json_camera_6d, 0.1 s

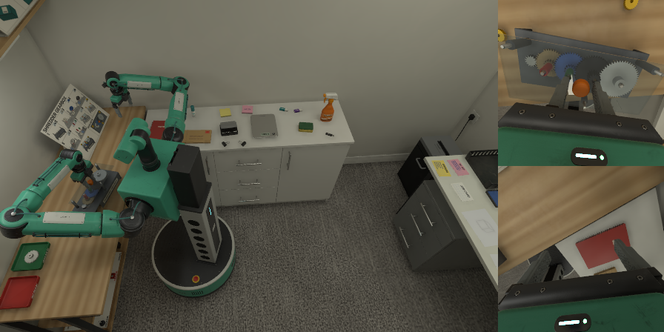R -745 -344 1779, 0 61 79, 28 -76 59, 110. L -828 85 1542, 0 61 79, 20 -78 60, 40. Base. Camera 1406, 0 -61 -79
{"right": {"position": [-0.745, -0.344, 1.779], "rotation": [-0.961, -0.218, 0.168, 0.276, -0.759, 0.590], "gripper": 0.110}, "left": {"position": [-0.828, 0.085, 1.542], "rotation": [-0.980, -0.158, 0.118, 0.197, -0.776, 0.600], "gripper": 0.040}, "base": [0.000, 0.000, 0.000]}

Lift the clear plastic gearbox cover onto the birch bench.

{"right": {"position": [-0.745, -0.344, 1.779], "rotation": [-0.961, -0.218, 0.168, 0.276, -0.759, 0.590], "gripper": 0.110}, "left": {"position": [-0.828, 0.084, 1.541], "rotation": [-0.980, -0.158, 0.118, 0.197, -0.776, 0.600], "gripper": 0.001}, "base": [0.000, 0.000, 0.000]}
